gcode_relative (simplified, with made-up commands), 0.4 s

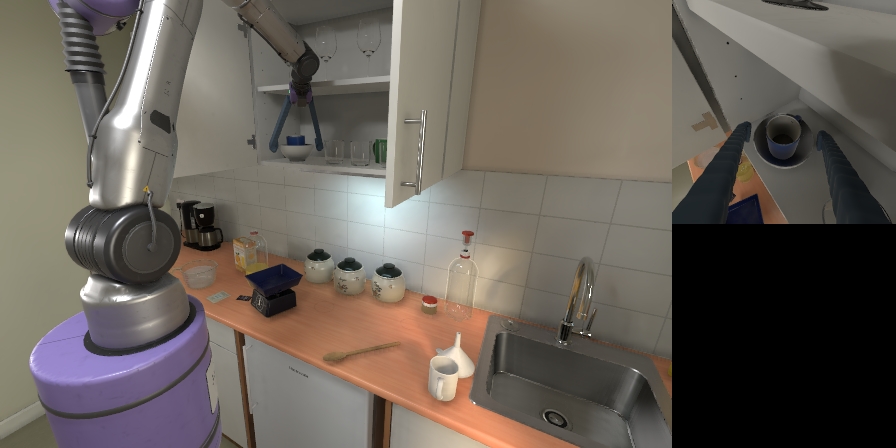R 575 693 1566, 13 70 -71, 99 -17 1, 171. Camera 170 -664 1652, 38 87 -30, 92 -40 0

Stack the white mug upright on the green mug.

G91 G1 X-0.7 Y-5.5 Z2.9
